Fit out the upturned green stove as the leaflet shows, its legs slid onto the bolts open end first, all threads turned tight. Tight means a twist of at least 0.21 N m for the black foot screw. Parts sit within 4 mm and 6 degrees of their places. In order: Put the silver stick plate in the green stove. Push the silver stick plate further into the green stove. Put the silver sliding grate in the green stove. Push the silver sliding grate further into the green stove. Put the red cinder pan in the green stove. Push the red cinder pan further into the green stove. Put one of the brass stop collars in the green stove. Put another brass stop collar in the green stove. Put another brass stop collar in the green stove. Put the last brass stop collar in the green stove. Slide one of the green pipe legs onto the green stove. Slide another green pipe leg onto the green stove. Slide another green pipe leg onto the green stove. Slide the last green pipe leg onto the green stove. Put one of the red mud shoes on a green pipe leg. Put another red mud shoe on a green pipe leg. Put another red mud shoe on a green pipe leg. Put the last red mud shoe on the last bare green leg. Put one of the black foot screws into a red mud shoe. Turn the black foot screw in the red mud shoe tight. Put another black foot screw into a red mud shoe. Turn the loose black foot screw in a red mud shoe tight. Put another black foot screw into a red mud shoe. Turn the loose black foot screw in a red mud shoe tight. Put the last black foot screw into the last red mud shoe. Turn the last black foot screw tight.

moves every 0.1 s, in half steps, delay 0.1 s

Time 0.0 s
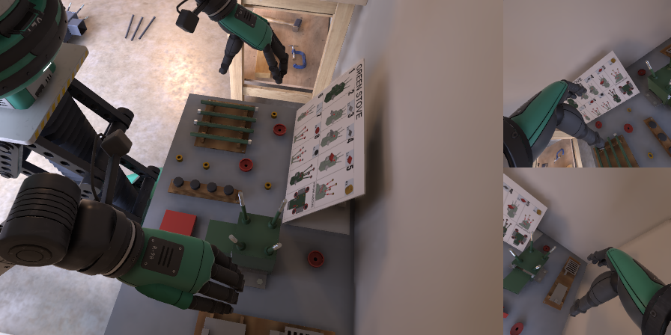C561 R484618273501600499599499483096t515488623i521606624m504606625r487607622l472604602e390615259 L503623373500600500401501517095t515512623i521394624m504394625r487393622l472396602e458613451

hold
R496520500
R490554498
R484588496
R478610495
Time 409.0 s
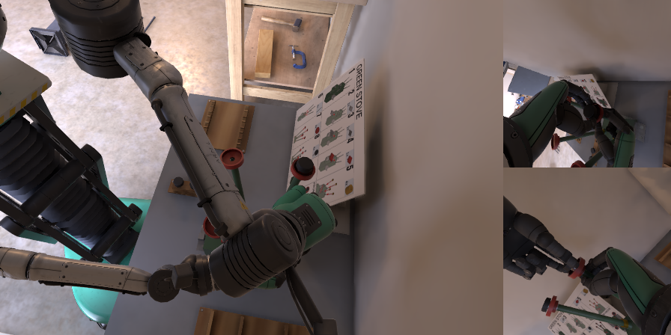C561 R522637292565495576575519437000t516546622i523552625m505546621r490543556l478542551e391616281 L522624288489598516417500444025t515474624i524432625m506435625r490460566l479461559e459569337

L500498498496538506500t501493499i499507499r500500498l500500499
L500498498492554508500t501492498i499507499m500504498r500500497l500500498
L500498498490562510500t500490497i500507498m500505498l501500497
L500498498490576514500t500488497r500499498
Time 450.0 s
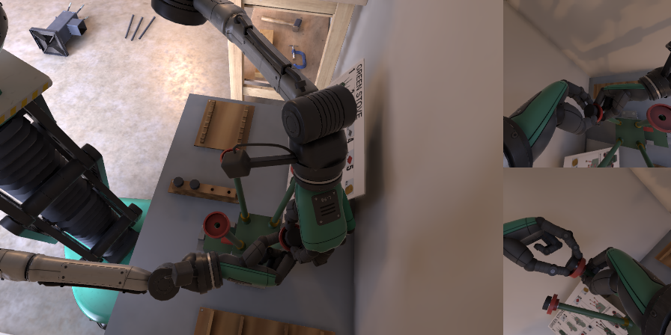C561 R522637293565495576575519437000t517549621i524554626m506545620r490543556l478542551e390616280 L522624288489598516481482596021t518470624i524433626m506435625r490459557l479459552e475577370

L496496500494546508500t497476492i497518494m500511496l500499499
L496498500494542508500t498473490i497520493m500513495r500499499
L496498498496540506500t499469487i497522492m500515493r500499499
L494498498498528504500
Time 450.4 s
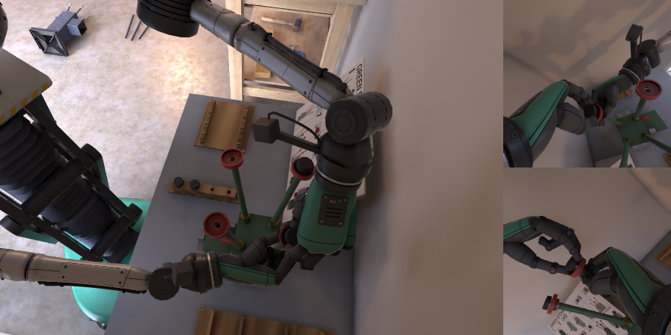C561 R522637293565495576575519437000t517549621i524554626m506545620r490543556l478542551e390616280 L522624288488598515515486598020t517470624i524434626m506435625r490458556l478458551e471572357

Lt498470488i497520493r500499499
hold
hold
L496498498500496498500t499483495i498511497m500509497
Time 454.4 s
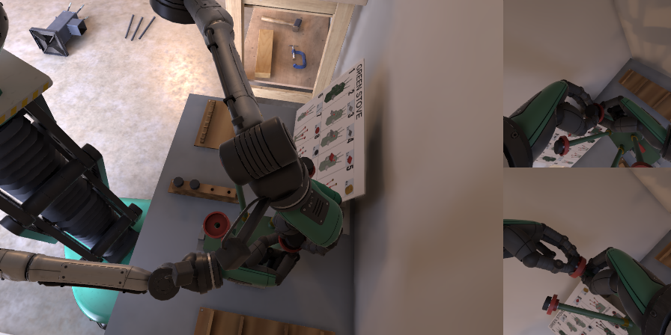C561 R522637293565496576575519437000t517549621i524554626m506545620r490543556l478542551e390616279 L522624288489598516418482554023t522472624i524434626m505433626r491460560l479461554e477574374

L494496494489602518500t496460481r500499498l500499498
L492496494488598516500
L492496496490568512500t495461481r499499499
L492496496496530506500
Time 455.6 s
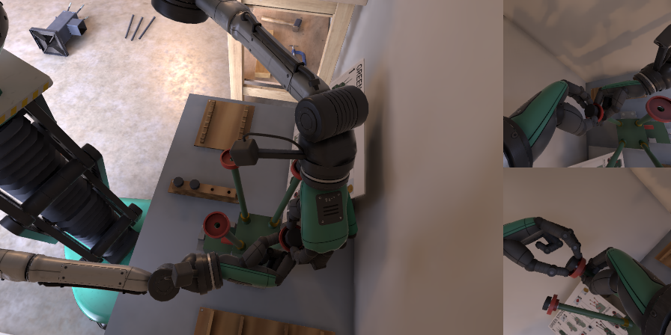C561 R522637292564495576576519437000t517549621i525554626m506545620r490543556l478542551e390616279 L522624288488598516464481591026t519472624i525432626m505430626r490460557l478460552e476575375

L490494492513402482500t500503500i499498500m500497500
L490496488511400482500m500498500
L492496490514398484500
L492496490514400484500t499502500m501501499r500500502l501500502
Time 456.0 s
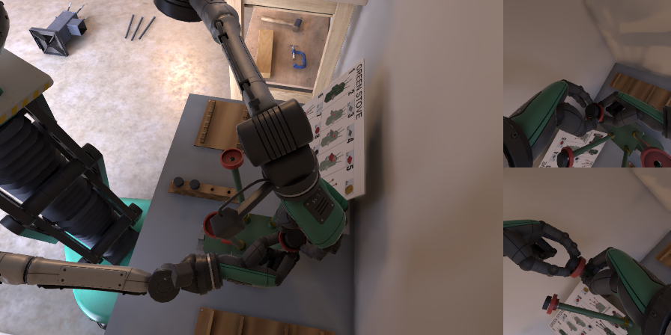C561 R522637292564495576576519437000t517549621i525555626m506545620r490543556l478542551e390616278 L522624288488598515410483541031t519475624i524430626m505428627r490460557l478460552e475575369

L490496490513400482500t498501500m501502499e471478407
L490498490514412484500
L490496492512436488500i500501500r500500502l500500502
L490498494508454492500
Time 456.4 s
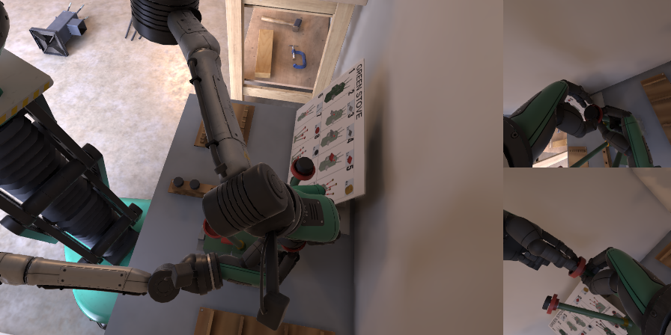C561 R522637292564495577576519438000t517549621i525555626m506545620r490543556l478542551e390616278 L522624287489598515404493474032t517477624i524430626m506429626r490460560l479460554e468572350

L490498494506462494500t499500500r500500502
L490498494506462494500r500500502l500500502
L490498494506468494500r500500502
L490496492504484496500r500500502
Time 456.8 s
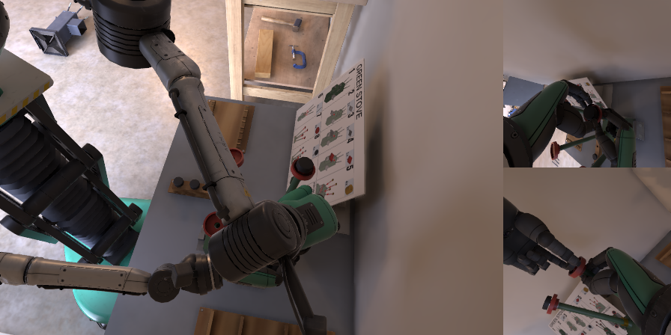C561 R522637292564495577576519437000t517549621i525555626m506545620r490543556l478542551e390616278 L522624287489598515416498446031t516477624i524430626m506429626r490460562l478460556e458570337

L490496494l501501501
Lr500500501
hold
L490496492502498500500t499497501i500506500m500505500r500500502l500500502
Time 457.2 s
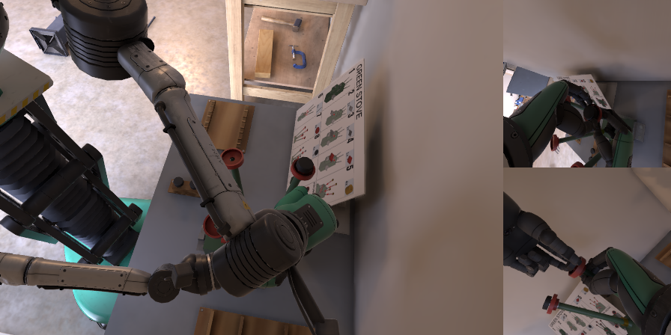C561 R522637292564495577576519438000t517549621i525555626m506545620r490543556l478542551e390616278 L522624288489598515418500443031t516477624i524430626m506429626r490460564l479461558e457569335

R479508465 L488498490502494498500t499491501i500507500m500511500r500500502e457488459
R481508465 L486496490t499497499i500503499m500504499e461490467
L486498490t500494498i499504498m500503498r500500499l500500499e500502500
R483510464e489502482 L486500488500504500500t500494498m500504497r500500498e533510529
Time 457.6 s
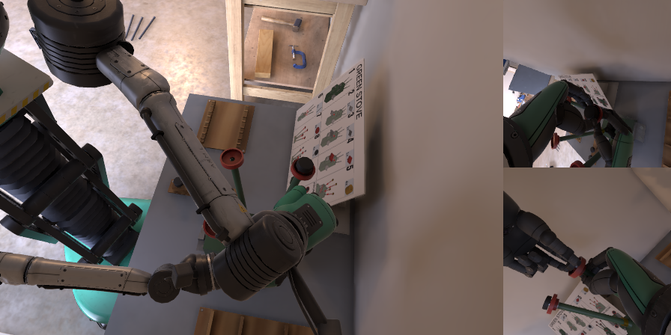C561 R522637292564495577576519438000t517549621i525555626m506545620r490543556l478542551e390616278 L522624287489598516420501440027t516474625i524433626m506430627r490460566l479461559e452568331

R483510464e489504480 L488498488500510502500t500493498r500500497l500500498
L486498488498518504500t500493498i499506498m500506497l501500498
L488496488494534506500t500493498m500507497r500499498
L488496490494548508500t500492498i499508498m500508497
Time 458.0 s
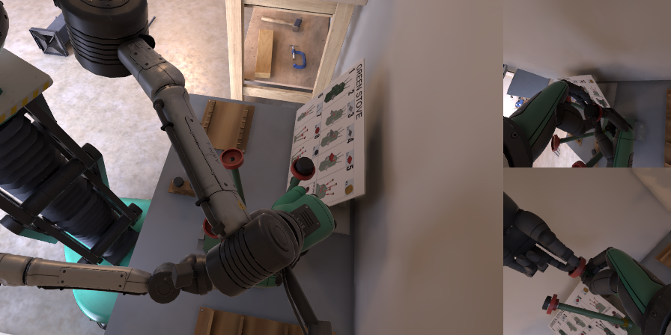C561 R522637292564495576576518437000t517549621i525554626m506545620r490543556l478542551e390615277 L521624287490598516414499449026t516471623i524431625m506429626r490460563l479461557e463571343

L488496492492558510500t500491497i499509498m500509497l500500499
L488496490490566512500t500490497i499510498r500500499
L488496490490570512500t499489497m501509497
L488496490490572512500t498489497i499511497m501510497l500499499
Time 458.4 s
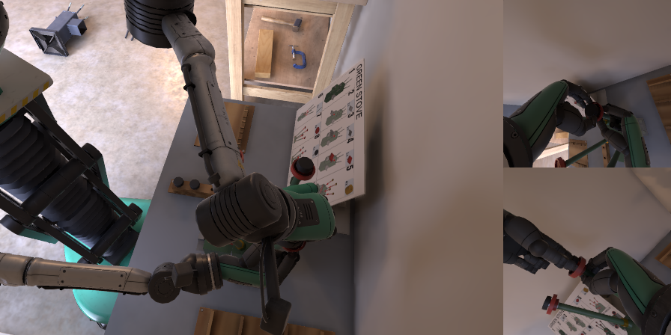C561 R522637292564496576576518437000t517549621i525554626m506545620r490543556l478542551e390615277 L521624289489598516401490496024t518470623i524430626m505430625r490459562l479461556e473573360

L488494488492556508500t498488497i499512497r500500499
L485496482496528504500t499488497i499513497m501508497
Lt501488496m501508497
L483496478498504502500t501488496i499514497r500499499l500500499
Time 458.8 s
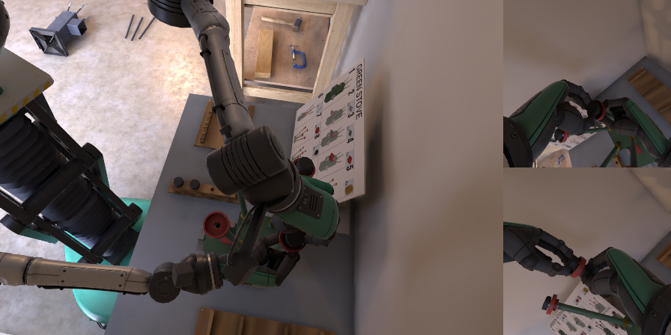C561 R522637292564496576576518437000t517549621i525554626m506545620r490543556l478542551e390615277 L521624290490598517403487520020t516467623i524430626m505433625r490459561l478460555e475574367

Lt501487495i498515496m501508496
Lt501489497i499513497m501507497
L485496478500502502500t500498499i499507498m501502498r500500502l500500502
L487496478500500500500t499507501i500502499m501497500r500501505l500500503
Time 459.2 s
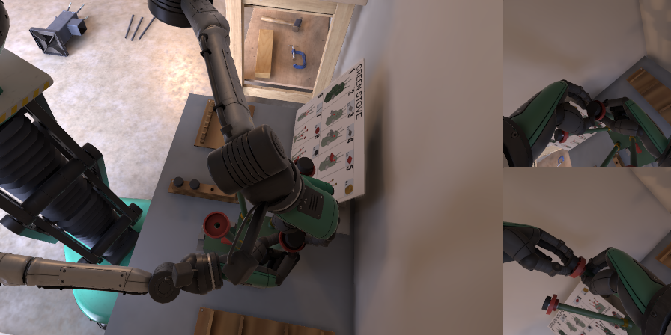C561 R522637292564496576576518437000t517549621i525554626m506545620r490543556l478542551e390615277 L521624290489598516403486519020t516467623i524430626m505433625r490458560l478460555e475574367

L489498478500498500500t499510501i500500499m501496500
L494498484500498500500t501510502m501495502r500501503
L496496490500496500500t500506501m501498501r500500502l500500501
L498496494t500502500r500500501l500500501
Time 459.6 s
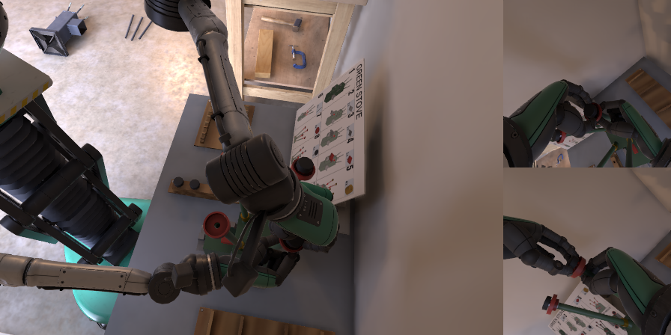C561 R522637292564495576576518437000t517549621i525554626m506545620r490543556l478542551e391615277 L521624287489598516403486518032t515477624i523430625m506430625r490460565l478460557e474574365

L496498494500498498500
Lt500499500l501501502
hold
Ll501501501
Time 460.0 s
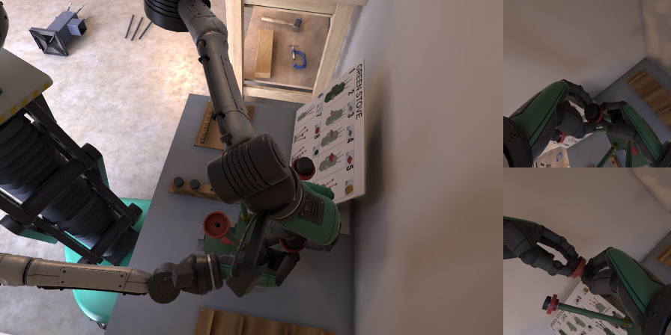C561 R522637292564495576576518437000t517549621i525554626m506545620r490543556l478542551e391615277 L521624288489598515402486517032t515477624i524430625m507430625r490459566l479461560e474574365

hold
hold
Lm500500499
hold
L494498490
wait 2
L494496492502492498500i500499500
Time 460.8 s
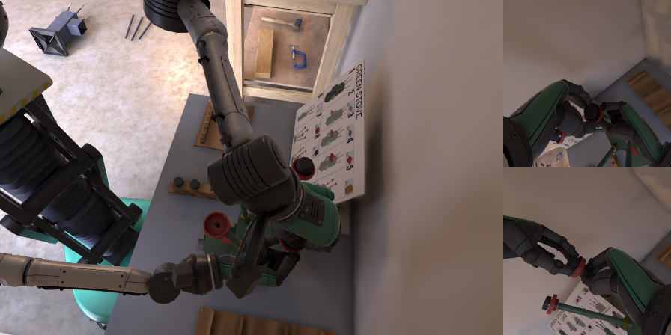C561 R522637292564495576576518437000t517549621i525554626m506545620r490543556l478542551e391615277 L521624287489598515402487516032t515477624i524430625m507429625r490459566l479461560e474574365

R481510463 L494496492506456494500t500497500i500500501
L494496492512424488500t501489498i500504499m500504499r500500498l500500498
R479510461 L492498490512428488500t500498500i500501500m500501500r499500500l499500500
L492498490508448490500t500502500m500500501r500500501l500500501
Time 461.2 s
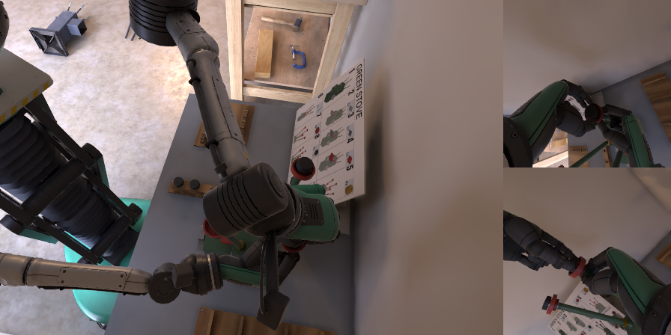C561 R522637292564495577576518438000t517549621i525555626m506545620r490543556l478542551e390615277 L522624287488598515404492474026t514473624i524432625m507432624r490460565l479461558e469573352

L494498492506460492500t501504501l500500501
R479512461 L492498494508462492500
L490500494508464494500t500501500
L490500492504474494500
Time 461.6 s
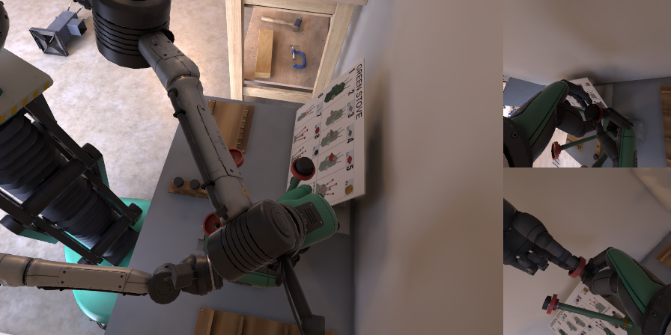C561 R522637292564495577576518438000t517549621i525555626m506545620r490543556l478542551e390615277 L522624288488598516415498447031t515477625i524430625m507431625r490460566l479461560e460570338

L492500492502488496500
hold
hold
L492500492502500500500
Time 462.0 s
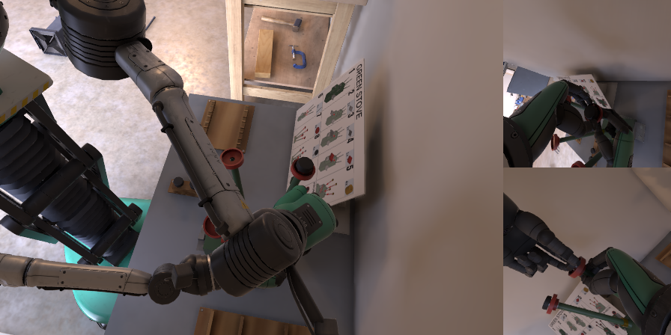C561 R522637292564495577576518438000t517549621i525555626m506545620r490543556l478542551e390615277 L522624288489598515418500443030t515477624i524430625m507431625r490460566l479461560e457569335

L492500490502498500500t500494500i500505500m500505500e467490467
L490500490502496500500t500489500i500511500m500510500e457486463
L488500488500500500500t501490498i500504499m500504499r500500499l500500499e496500494
L488500488500504500500t502477492i498510496m499507496r500500497l500500497e541510537
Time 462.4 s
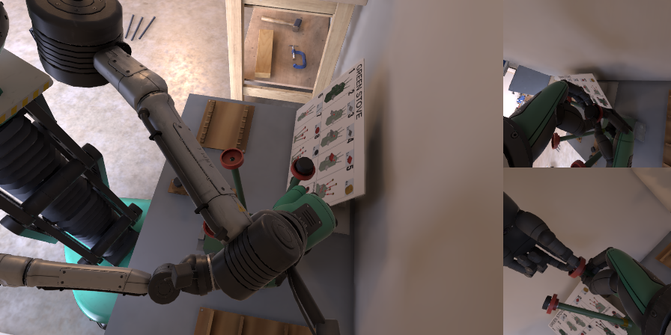C561 R522637292564495577576518438000t517549621i525555626m506545620r490543556l478542551e391615277 L522623287489598516419500441023t515473625i524433626m507436625r490460566l478461559e452568331

L488500488498508500500t504464483i497518492m499514492l501500497
L488498490498514502500t505463481i497523491m499518491r500500497
L488496490496530506500t504462481i497526490m499520491r500500497l501499498
L490496490494548508500t503463482i496527490l501499498
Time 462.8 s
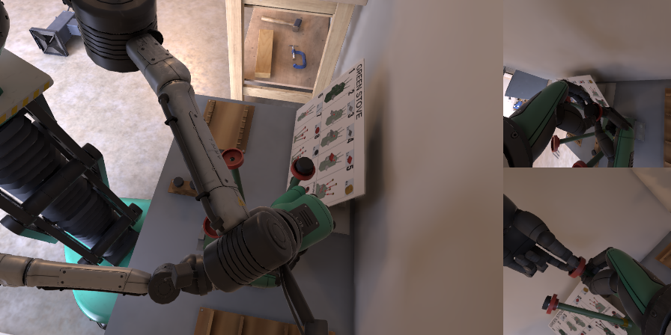C561 R522637292564495577576518438000t517549621i525555626m506545620r490543556l478542551e390616277 L521624287489598516412498452020t518468623i524430625m506435624r491460562l479461556e463570342

L490494492492560510500t502464482i496528490r499500497l500500498
L488494492492566512500m500518492r499500497l500500498
L488494492492570512500
L490494492490572512500t495465482i497530488m501515492r500499497l500499498
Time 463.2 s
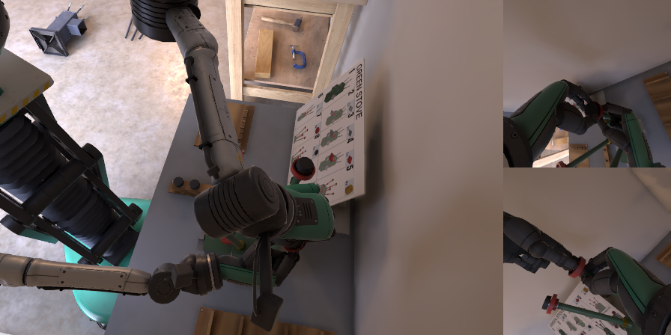C561 R522637292564496577576518438000t517549621i525554626m506545620r490543556l478542551e390616277 L520624289490598516401489504017t525466623i523429626m504439624r490460559l479460553e473572360

L490494492492556510500
L490492490496528506500t490467483i498531488l500499498
hold
Lt488468483m502515492r500499499l500499499
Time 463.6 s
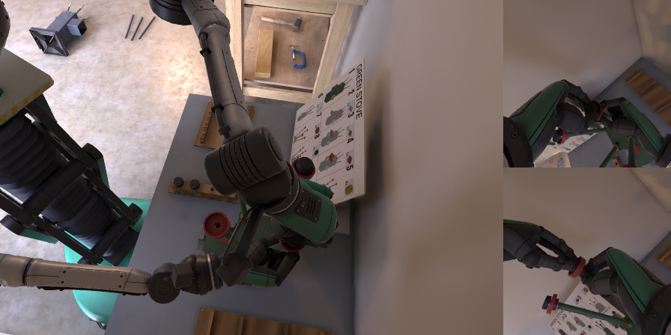C561 R522637292564496577576518437000t517549622i525554626m506545620r490543556l478542551e390616277 L520624289490598516404486523017t525466623i521429626m504439624r490459557l478459551e475573368

hold
Lt495483494i500516496m501508497
L490494486t500499500i499500500m499501500r500501501l500501500
L492494484500500500500t500501500i499499500m499500500
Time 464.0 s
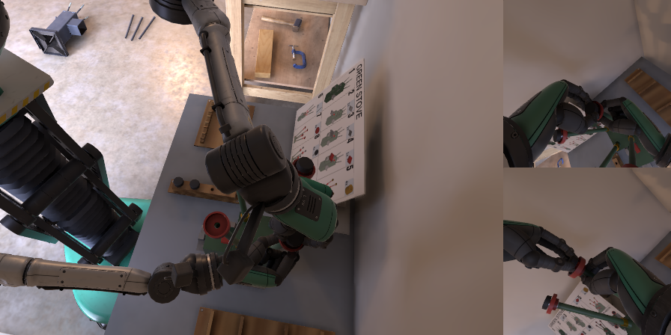C561 R522637292564496576576518437000t517549622i525554626m506545620r490543556l478542551e390616277 L521624289489598516404486522018t526467623i522428626m505438624r490458556l478458551e475573368

L494496484t499501500i499498500m499498500
L496496486500498500500t499502500i499498500m500497500
L498496486t499502500i499497500m500497500
L498498488502498500500t495508500i501498499m501494500r500500502l501500501
